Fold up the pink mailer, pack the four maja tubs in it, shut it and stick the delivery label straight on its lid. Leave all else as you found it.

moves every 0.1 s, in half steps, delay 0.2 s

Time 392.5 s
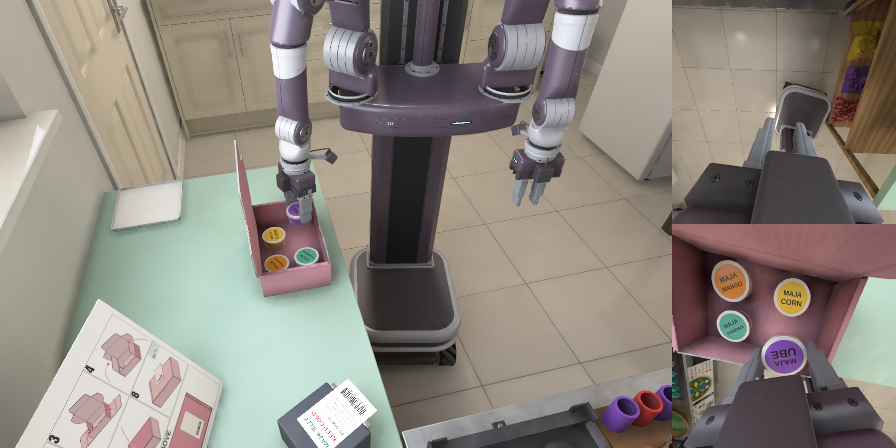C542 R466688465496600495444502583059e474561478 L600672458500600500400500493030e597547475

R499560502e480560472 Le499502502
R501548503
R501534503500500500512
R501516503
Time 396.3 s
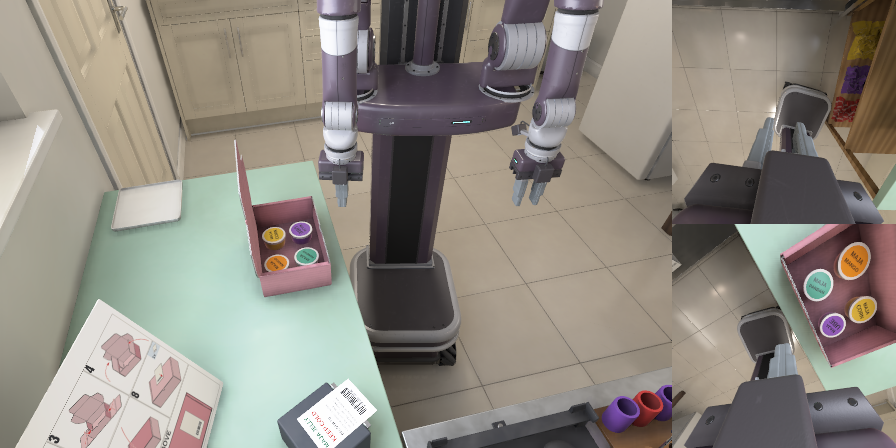C542 R493671457500600501400500510000e495545473 L599672457500600500400500493030e597547475

B505509471
B506510463
B507512455
B508514449
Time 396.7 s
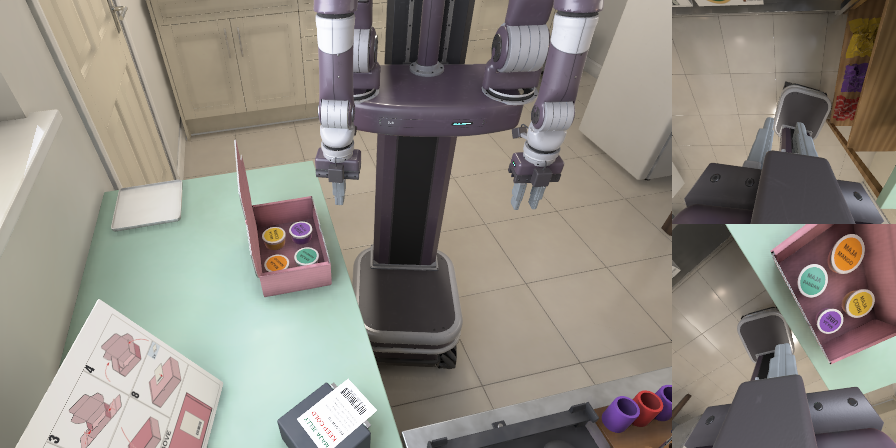C542 R490671460500600501402500519000e494545476 L596672451500600500400500502030e596547469

B509516444
B510517438
B512519432
B512520428
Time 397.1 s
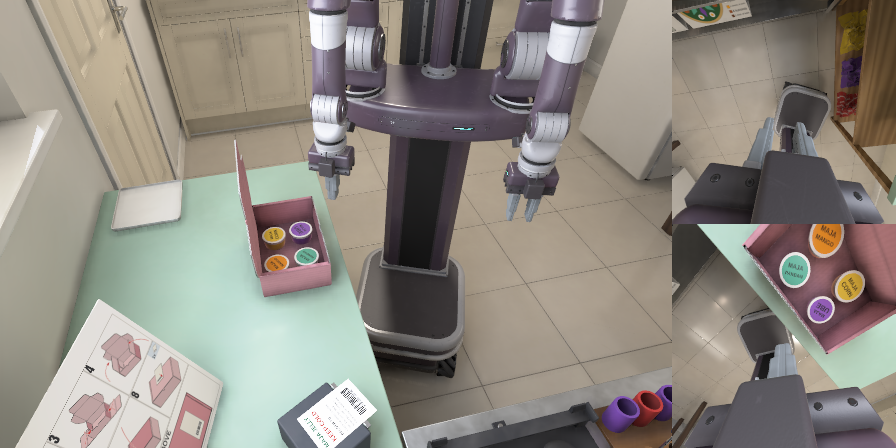C542 R486671466500600500406500535000e492545481 L589672439500600500402500519030e592547458

B513521425
B514522421
B514522419
B514523418
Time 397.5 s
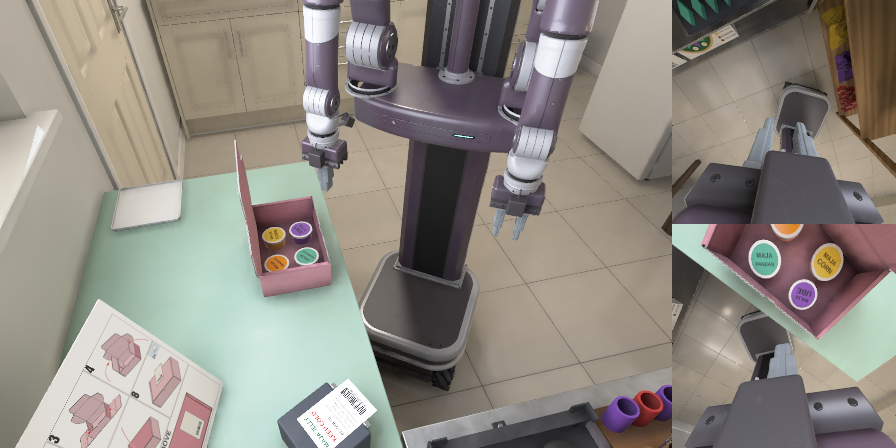C542 R483671474500600500415500553000e492545489 L578672428500600500407500538030e583547443

B514523417
B514523416
B514523417
B515523417
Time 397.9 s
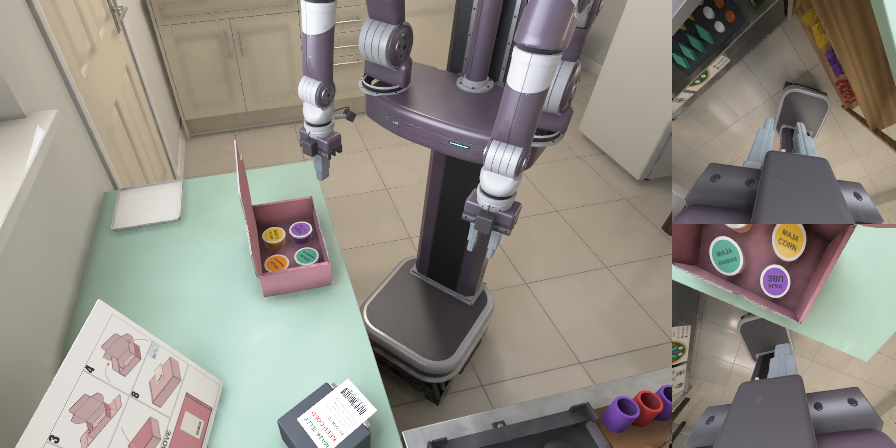C542 R481671485500600500431500572000e493545497 L562672416501600500419500559030e570547430

B514522420
B513521424
B513520426
B512519430
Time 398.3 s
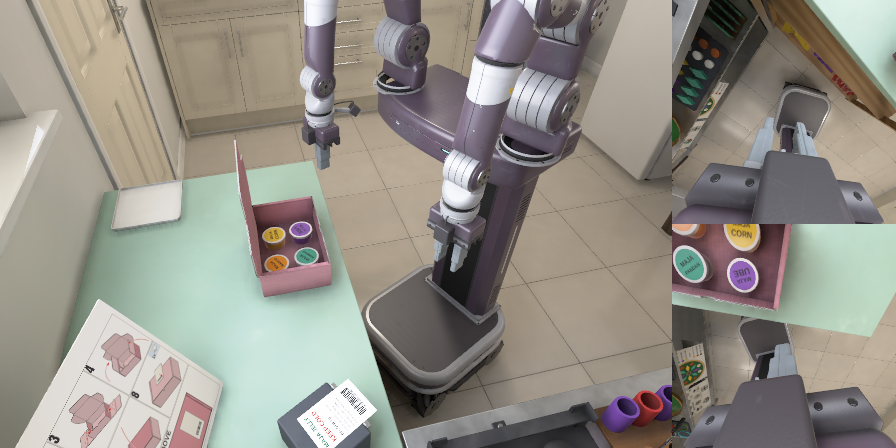C542 R481671497500600500453500588000e496545504 L541672409501600500439500579030e555547421

B511518435
B510517440
B509515446
B507513453
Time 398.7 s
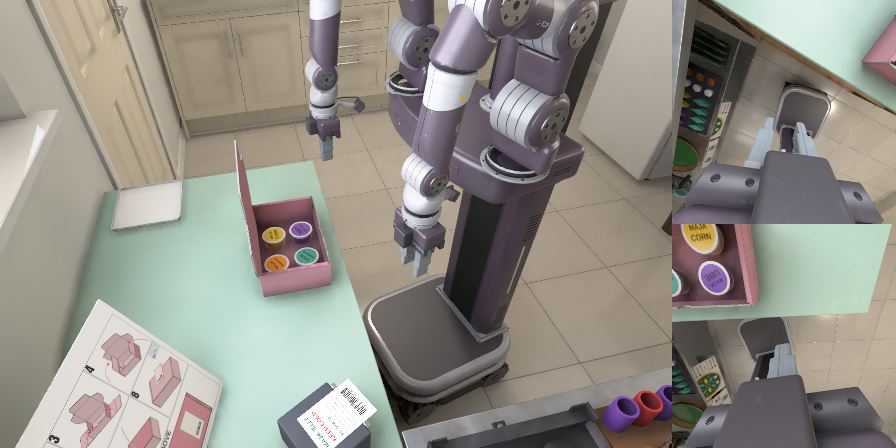C542 R484671505501600500470500595000e500545510 L526672407501600500454500589030e541547416

B506511459
B505510466
B505508474
B503505481
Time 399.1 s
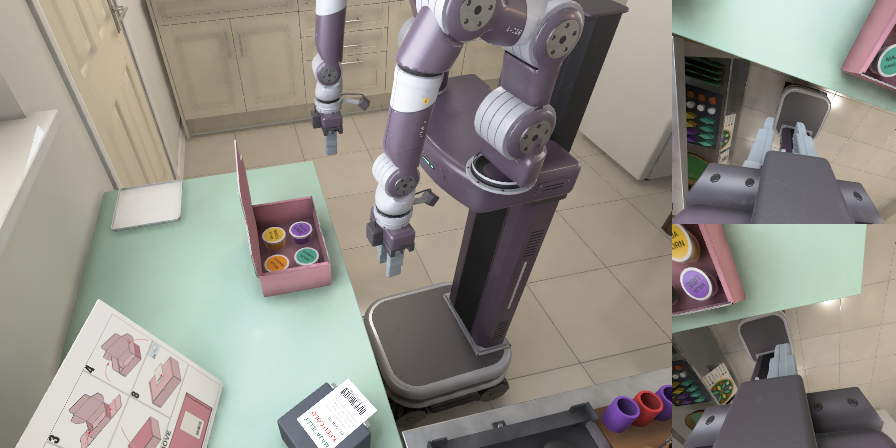C542 R487671511501600500484500599000e503545513 L515672408501600500467500595030e532547415

B502503489
hold
hold
R468486489499498502500 L471474516499516502500
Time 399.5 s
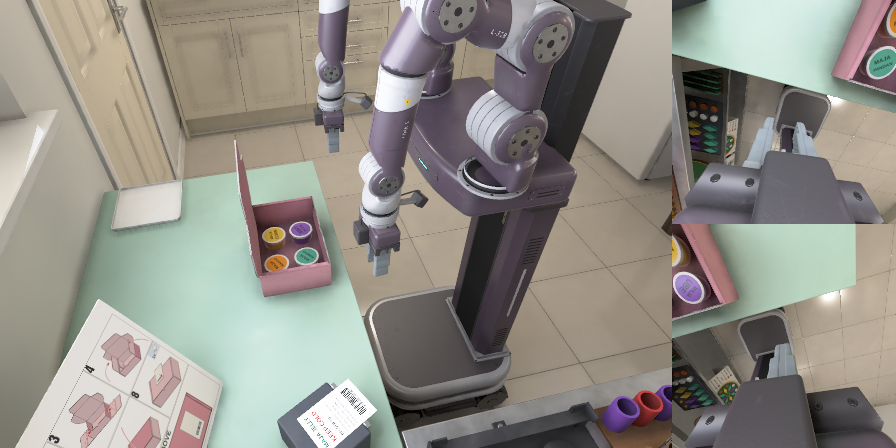C542 R487671512501600500488500599000e504545514 L511672408501600500471500596030e529547415

R432472477500494506500 L441452530499534504500
R412474466498492512500 L425444540497552508500
R406482459496492518510 L421444545496566511494
R403482456493494521500 L418438548495572513500
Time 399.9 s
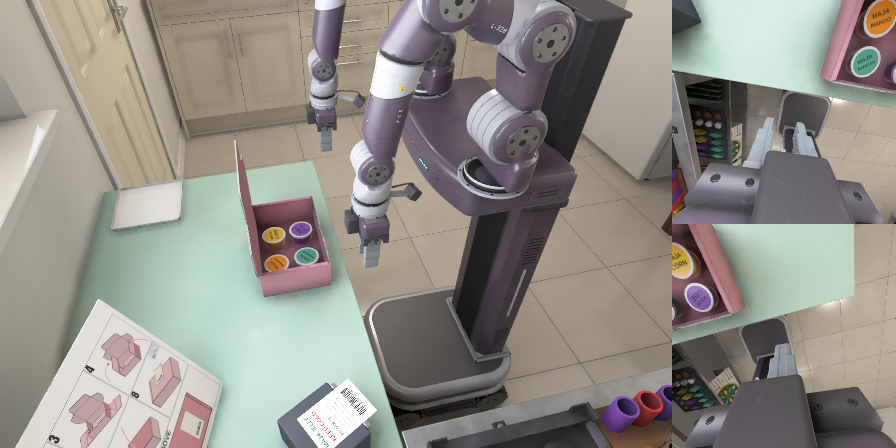C542 R478667509498600500485500599000e503544512 L503666412498600499487501599030e531543420

R411480459487494519532 L419436546495572513481
R429484465479492512500 L419432546495570515500
R445486475468488506512 L421430547492568516492
R452486479463488502500 L422430547488564515500
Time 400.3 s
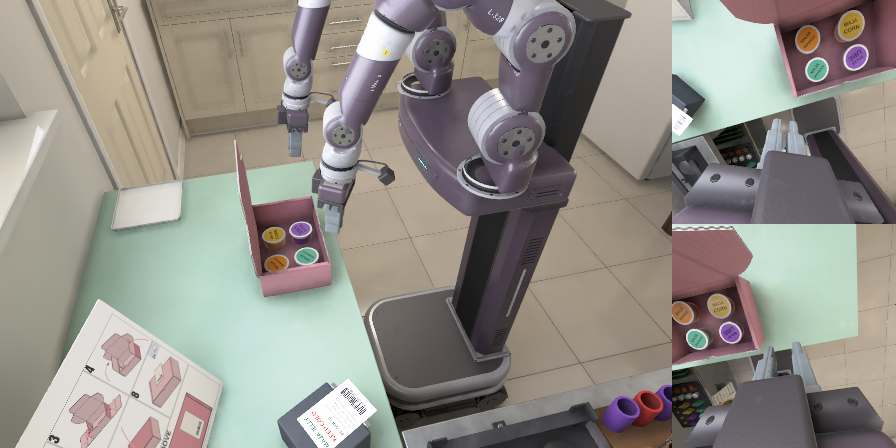C542 R458664500485599493480504598035e500546511 L485653422488599498539506592007e533538425

R453484482463490504503 L421430547484560516500
R453486482463490502500 L417434545480558514500
R455486484461490502500 L414442542480554514500
R454486486461492502500 L408454540478552514500
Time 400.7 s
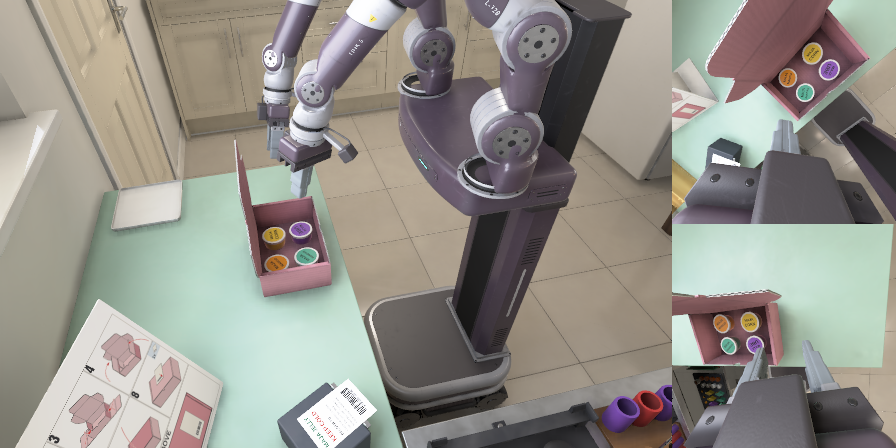C542 R447662496485593467472528592050e497553517 L468638432476597497575520563000e533536430

R452486486464494500500 L409468538478548514500
R450486481470494500500 L419490532483536511500
R452490475478494503500 L433506523491522508500
R470494481489498502500 L461506510
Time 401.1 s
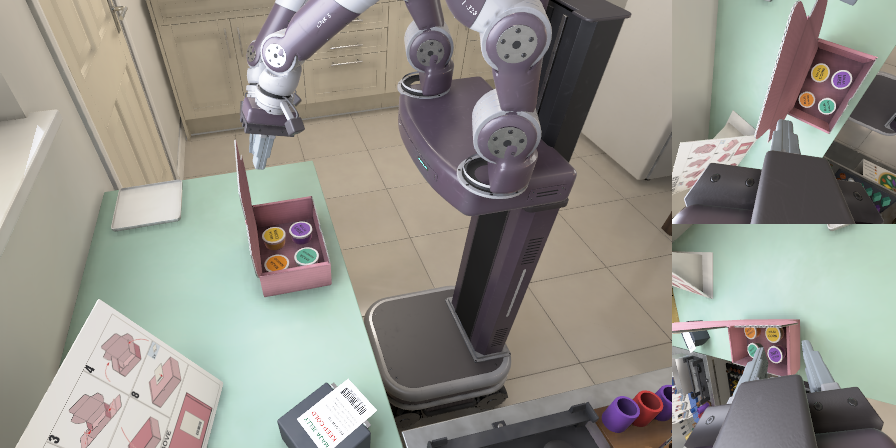C542 R435659492488580441466552578050e489561522 L446630441465594492590535524000e524540434

L489502501499502502500
hold
R504496499499500502500
hold
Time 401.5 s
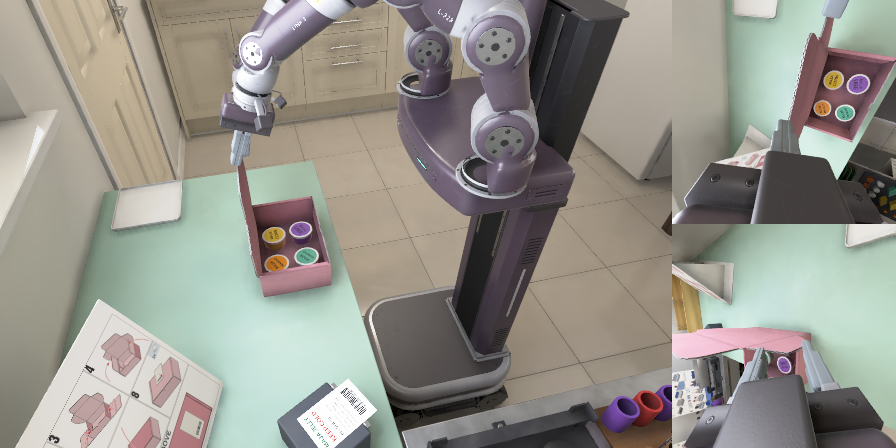C542 R431658489489577437465556575050e487564522 L440631443464593492591537520000e521542436

hold
hold
hold
L503498497
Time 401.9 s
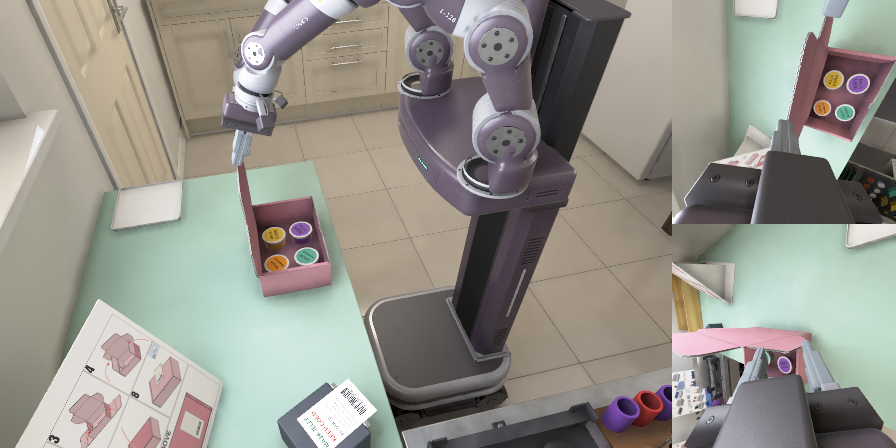C542 R431658489488577437465556575050e487564522 L440631443464593492591537520000e521542436

hold
hold
hold
L504510495
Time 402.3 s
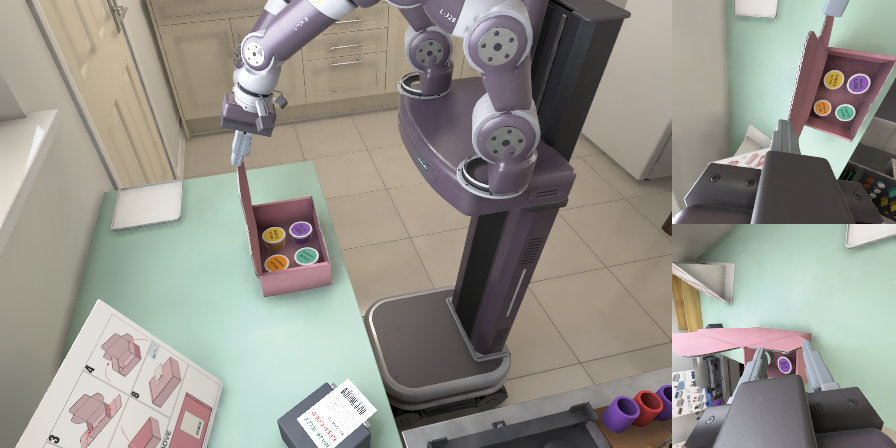C542 R431658489488577437465556575050e487564522 L440631443464593492591537520000e521542435

L507520492
L506522494
L503516497
L503512499
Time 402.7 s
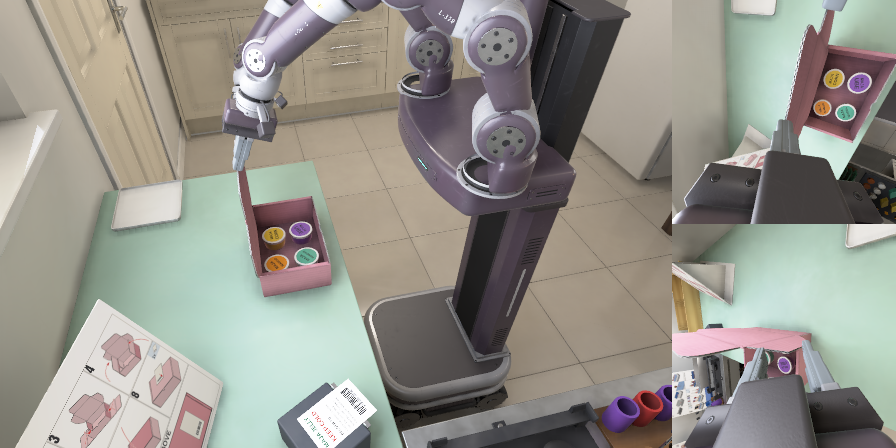C542 R431658489488577437465556575050e487564522 L441634442463593492590538520000e520543435

hold
hold
L518514502
L532516505
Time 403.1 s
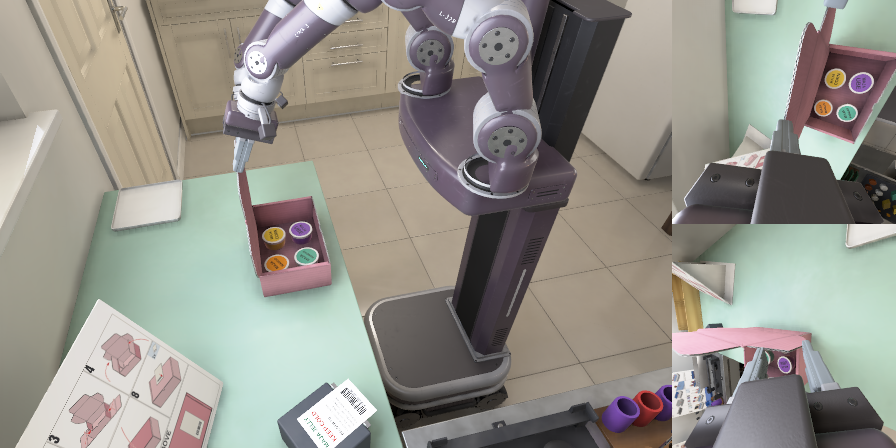C542 R431658489488577437465556575050e487564522 L441634442463592491590538520000e520543435

L540520507
L540526507
L538534507
L536544506
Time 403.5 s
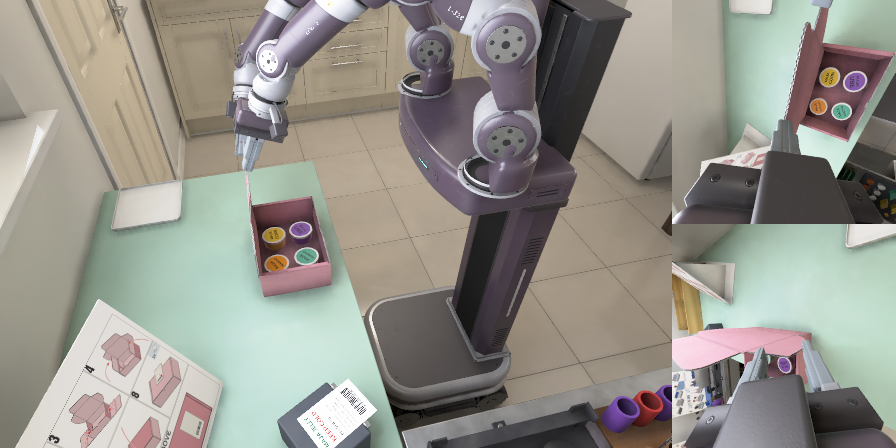C542 R431658489488577437465556575050e487564522 L448635443462592491590539520000e524541436

L534558505
L530560504
L526558505
L520558503
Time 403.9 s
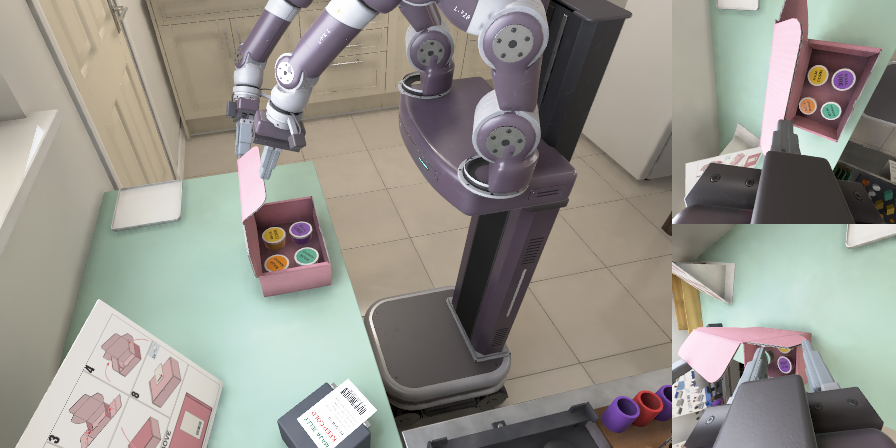C542 R431658489488577437465556575050e487564522 L454644445463593492590538520000e525543437

L508558501
L497558497
L483554494
L475546492
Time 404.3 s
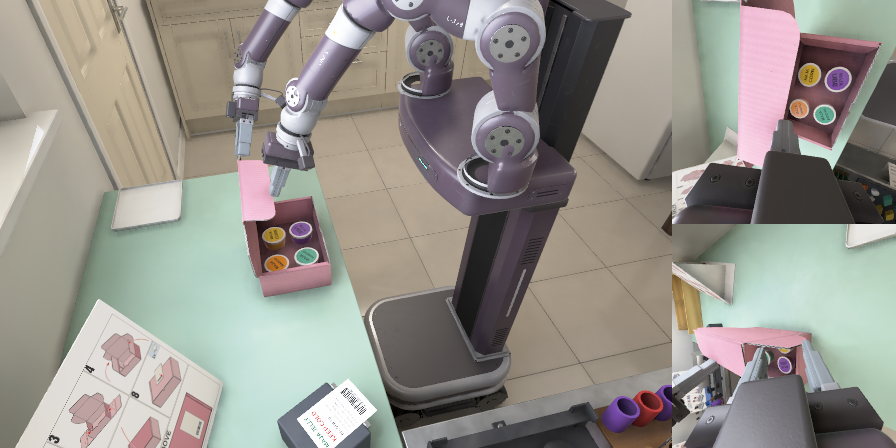C542 R431658489488577437465556575050e487564522 L456657445464593492591537520000e521550438

L483526494
L499504497
L518476502
L532450505
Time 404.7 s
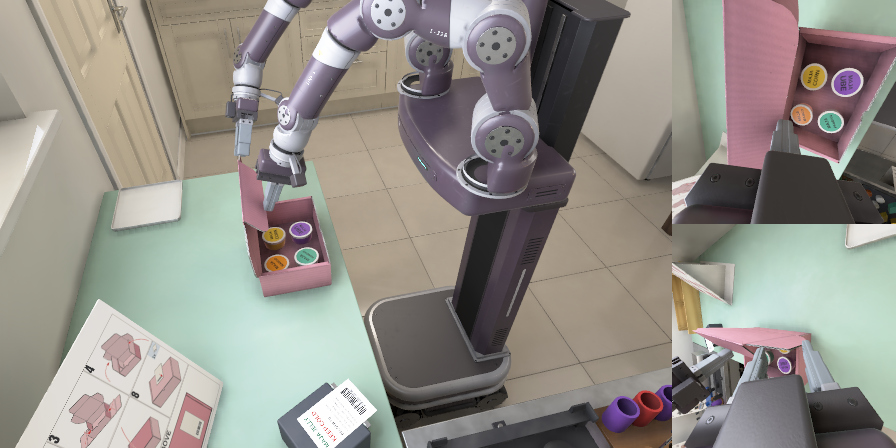C542 R430658489488577437465556575050e487564522 L452663444464593492591537520000e516555439

L534428505
L531416502
L525412489
L520416473504496499500
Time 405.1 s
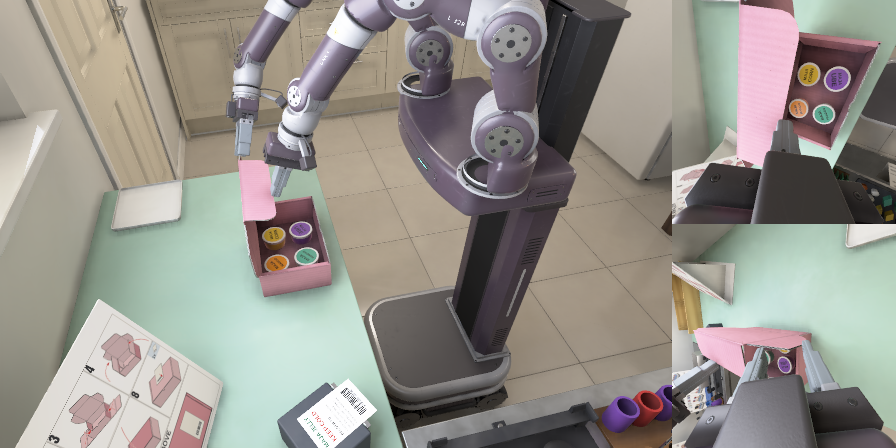C542 R431658489488577437465556575050e487564522 L459647445463593492590538520000e526544437

L512440458512486496500
L504468451520476492500
L499486453524472491500
L500492458524472491500
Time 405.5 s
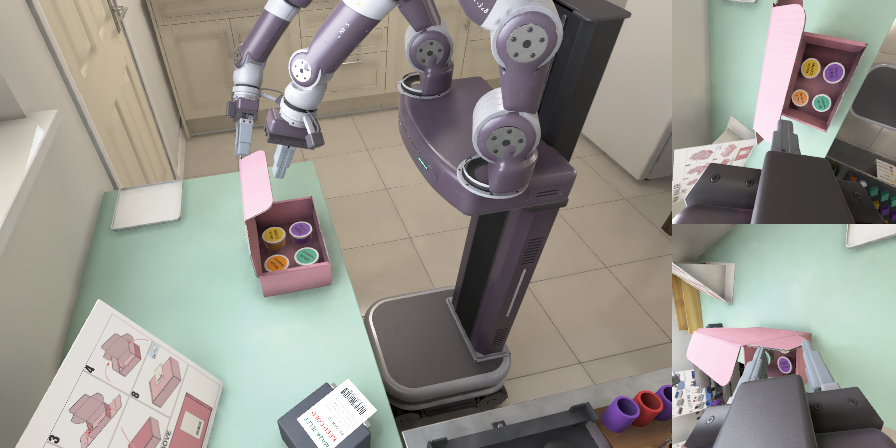C542 R431658489488577437465556575050e487564522 L461636438466594496589533532000e533536431

L501494460523472493500
L498494461523472493510
L499498460523470493506
L498502461523470493500
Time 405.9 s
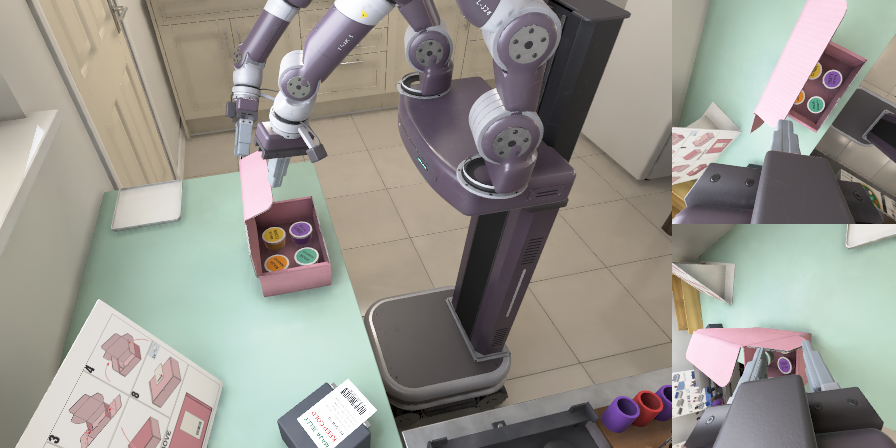C542 R431658489488577437465556575050e487564522 L460635429471596507581520555006e531536426

L497504461523472493500
L497504461525472494513
L496506463525472494500
L496508463523472493518
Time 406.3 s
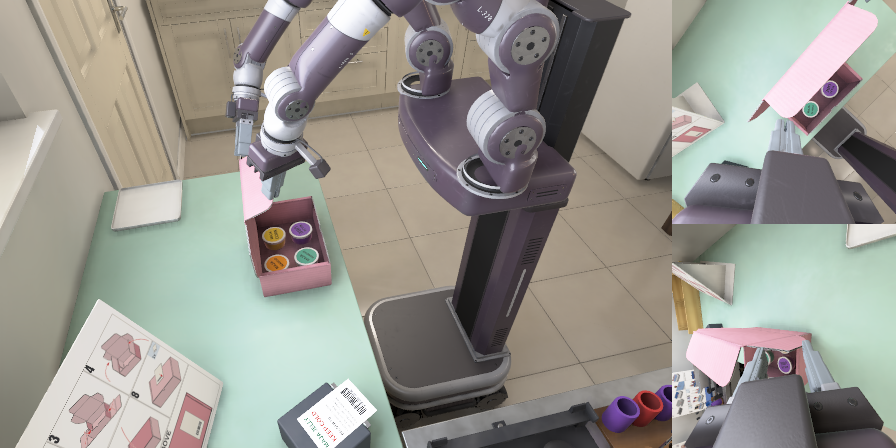C542 R431658489488577437465556575050e487564522 L459636420474594521565502576015e528538419

L493512464523472493500
L493514466523472493507
L492516468523472493500
L492516468523472493507
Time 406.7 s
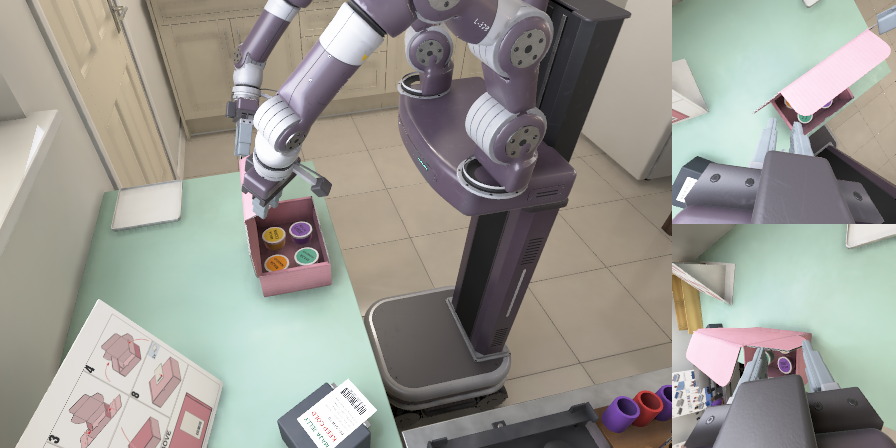C542 R431658489488577437465556575050e487564522 L458639413474591531550486586029e524542412

L491520470523472493500
L492524474523472493506
L491526478523472493500
L489528482523472493506
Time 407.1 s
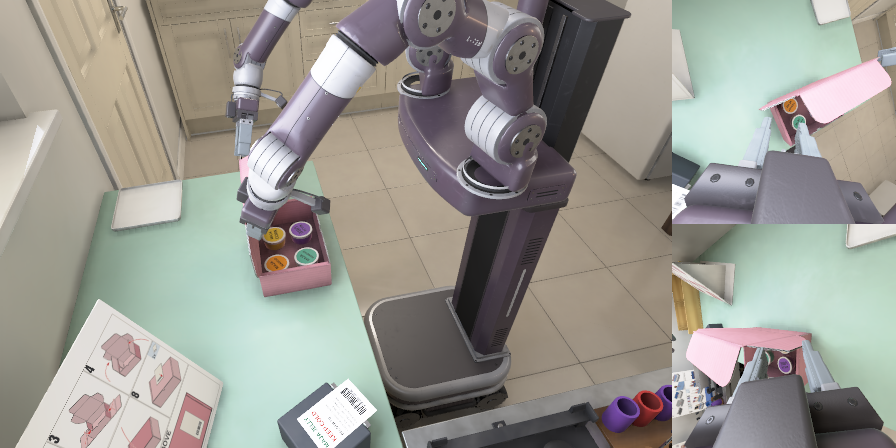C542 R431658489488577437465556575050e487564522 L455644406471586542527465590042e519547405

L488530485523470493500
L488534492523472495500
L487548502520476496500
L485558512516482497500
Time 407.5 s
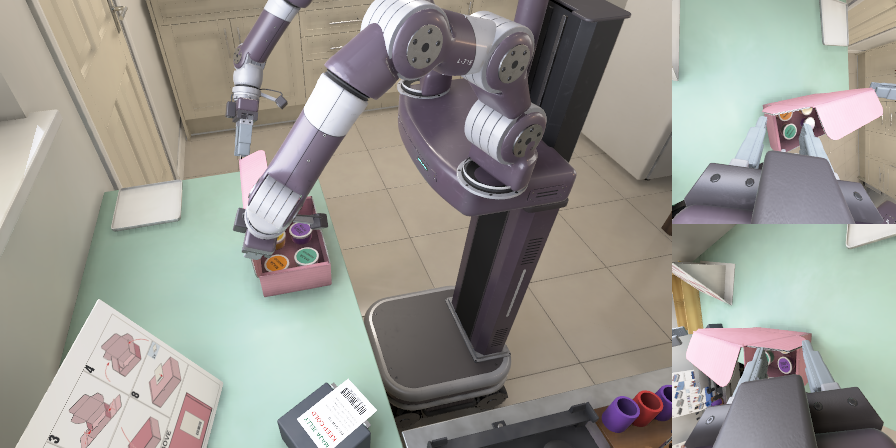C542 R431658489488577437465556575050e487564522 L452652403465579550506449586048e515555398

L490540509507490498500
L499512504502496501503
hold
hold
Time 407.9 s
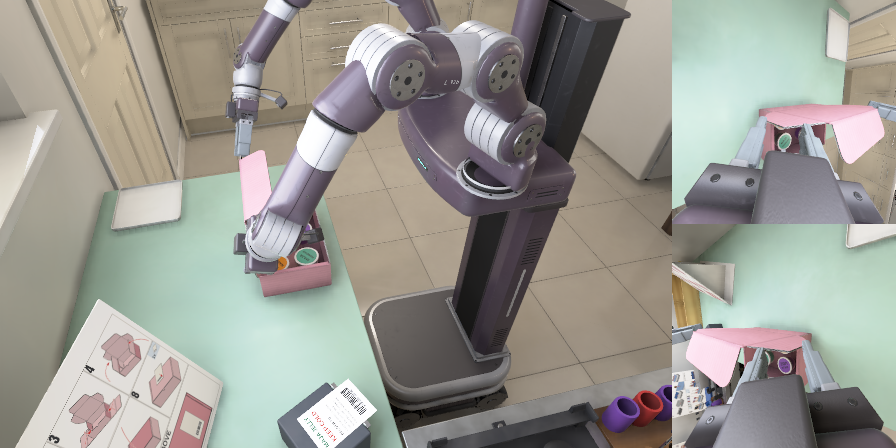C542 R431658489488577437465556575050e487564522 L450659405463577552500444583051e511562396

hold
hold
hold
hold
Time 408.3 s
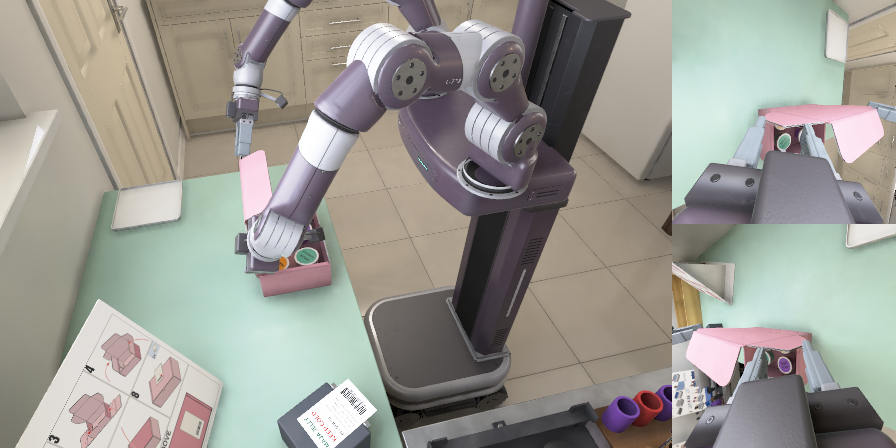C542 R431658489488577437465556575050e487564522 L450659405463577552500444583051e511561396

L501498503
L501496504
hold
hold
hold
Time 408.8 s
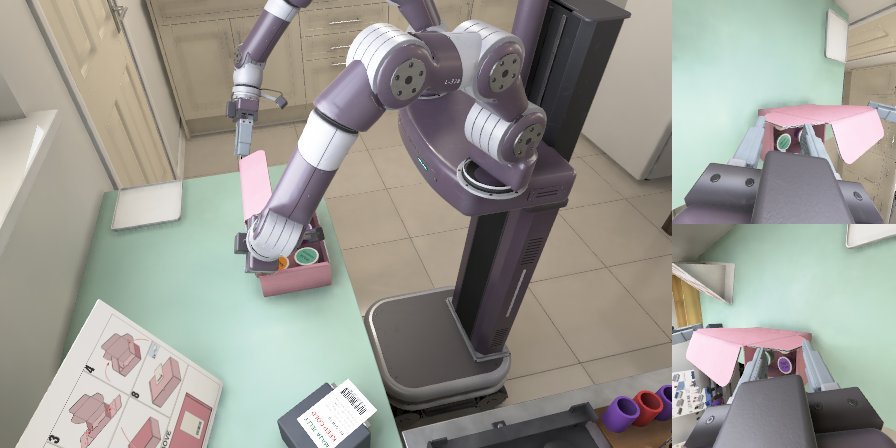C542 R431658489488577437465556575050e487564522 L450659405463577552500444583051e511561397

R504500489 L499498510500502500500
R504502476 L497498522
R505502474500502500500 L496498524
R507500479 L495498520
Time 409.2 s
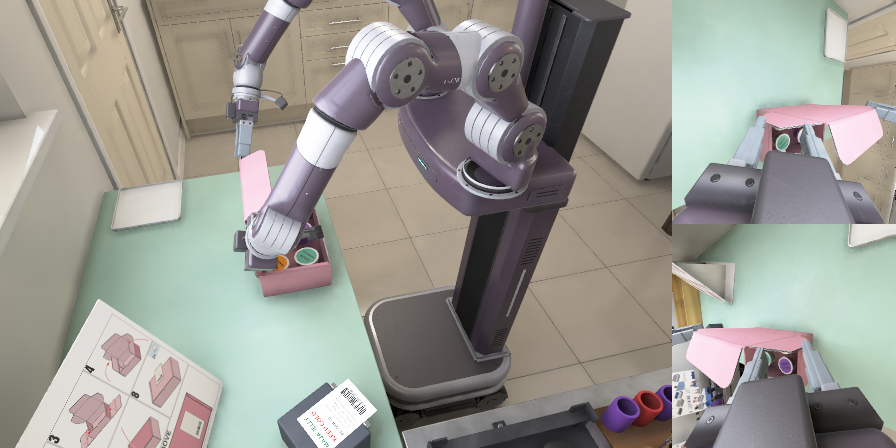C542 R431659486488577437465556575050e487564521 L449659408463577552500444583051e511561398

R507498486 L498498518
L499500521500502500500
L499500521502502501497
hold
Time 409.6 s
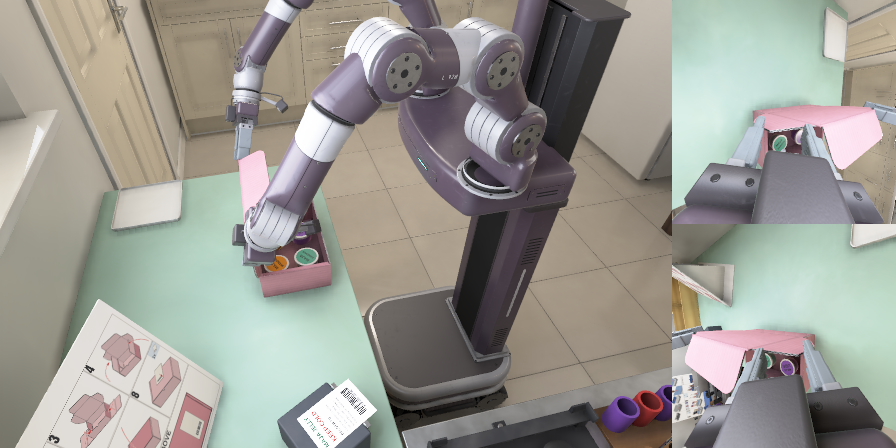C542 R431659485487578439466554577053e488563520 L448658409463578550500446584053e511560400

hold
hold
L500500517504502499507
hold
hold
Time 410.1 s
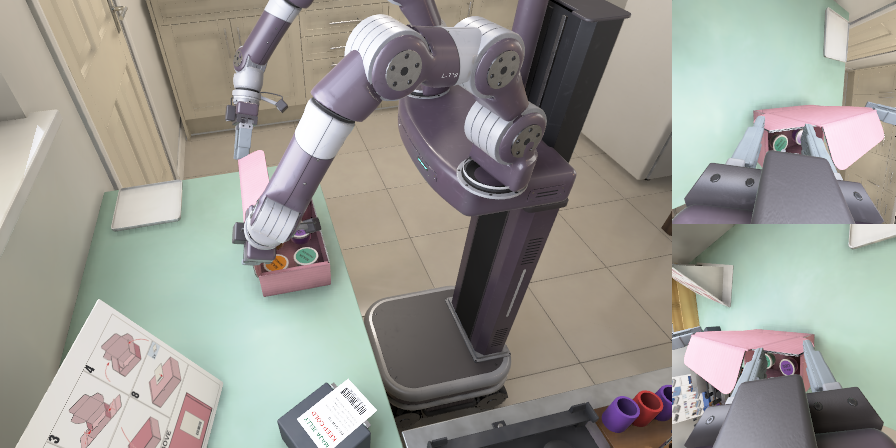C542 R431659486487578439466554577053e488563520 L448658410463578550500446584053e511560400

R515500486 L506502519
R522500486 L512502519
R519498488 L512500519506504502500
hold
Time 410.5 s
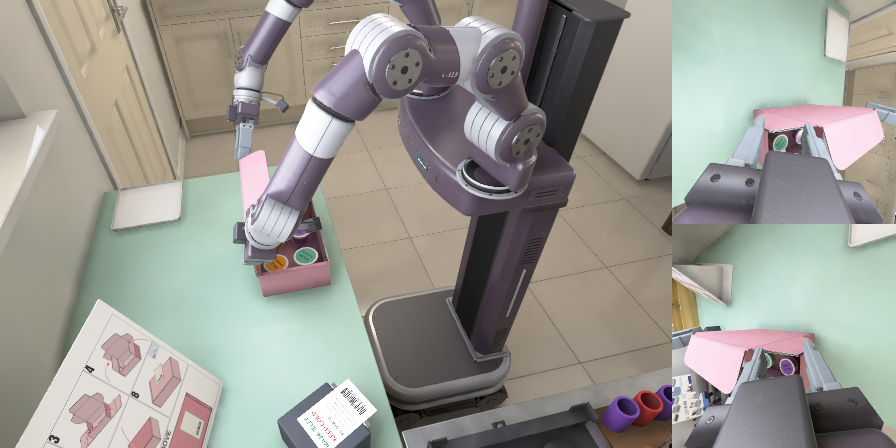C542 R432659486486579440466553577053e489562520 L449658410463578550499446584053e511559400

hold
hold
hold
hold
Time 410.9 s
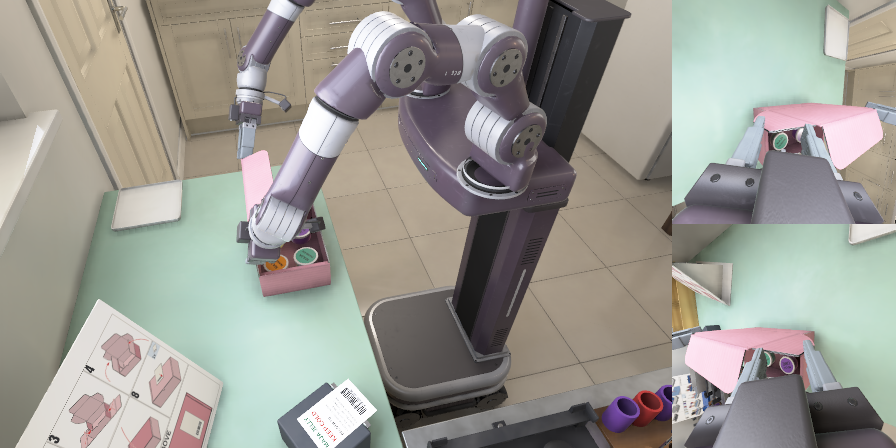C542 R433659486487579440466553577053e489562520 L450658410463578550500446584053e512559400

R512498485 L504500518
R513500486 L506500519
R513500486 L506502519
hold
hold
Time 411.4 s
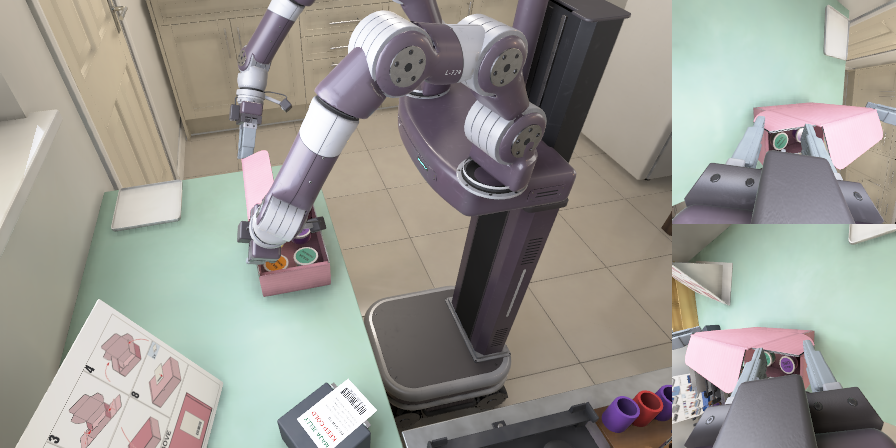C542 R434659486486579440466553577053e489562520 L451658410463578550500446584053e512559401

hold
R512498485 L504500520
R514498484 L507500522
hold
R510500482
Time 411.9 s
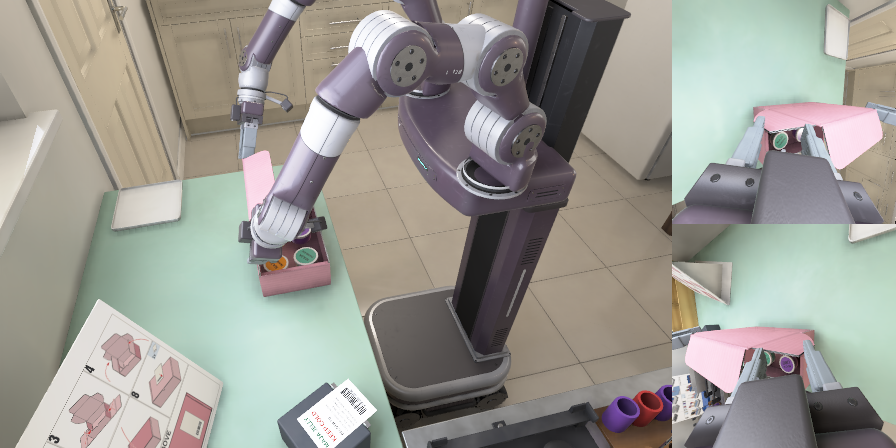C542 R434659486486579440466553578053e490561520 L451658410463578550500446584053e513558401

R508500484492496497507
L499502515
R504502495
L501500504502500501510
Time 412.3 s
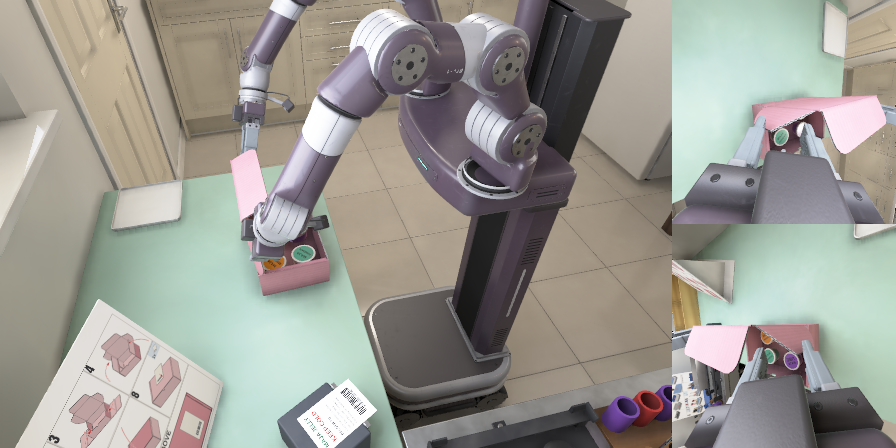C542 R435658484488578438465555576051e489562520 L452658412463578551501445584050e512559401

hold
L501500503500500500490
hold
hold
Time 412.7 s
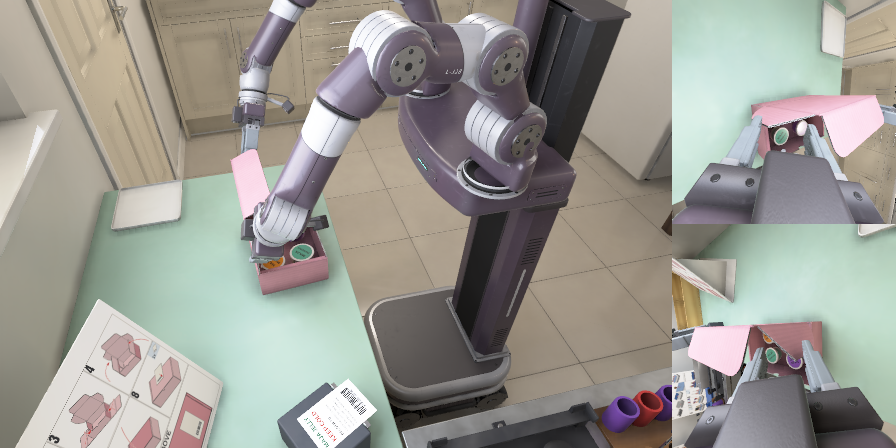C542 R435659484488577438465556576051e489562519 L452659412463577551501445583052e512559401

hold
hold
L503496503
R506498500 L505496504
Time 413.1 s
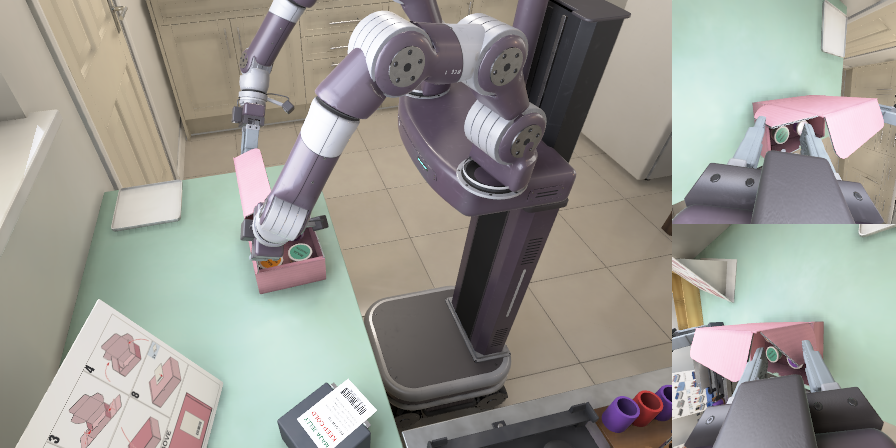C542 R435659484488577437465556575051e489562519 L452659413463577552501445583051e512559401

R515498501 L513498506
R523498500 L522498510
R530498498 L529498514
R535498495 L530498519
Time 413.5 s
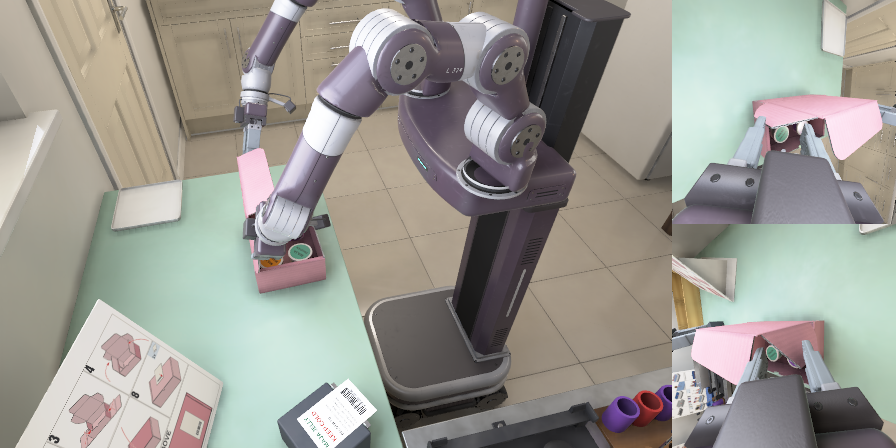C542 R438659484488577437465556575051e491561520 L454659414463577552501445583051e513558402

R534502493 L528500522
R531506490500500500490 L524502523502502501489
R527508484 L517506525
R522508480500498500489 L512508527503500499487
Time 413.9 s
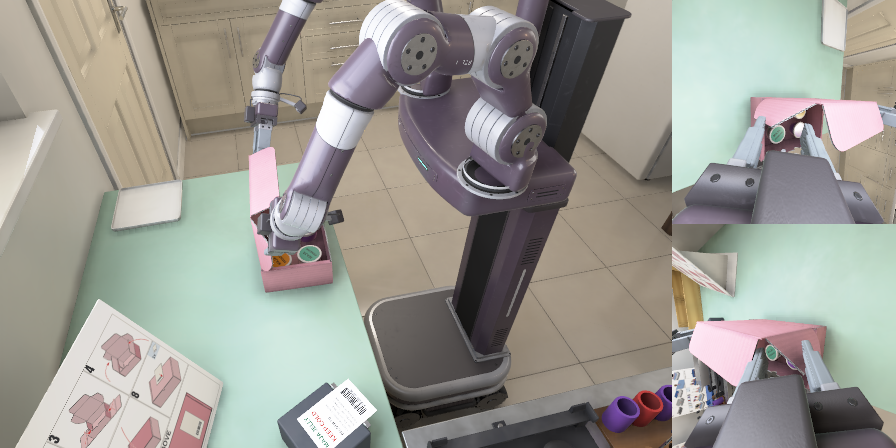C542 R445659483487577438465555576040e494559519 L460659418463578551501445584041e516556404

R519508477 L507506528
R514504477498500499490 L504504527502502501489
R512504477 L500504525
R507504479498500499490 L497504520500500500492
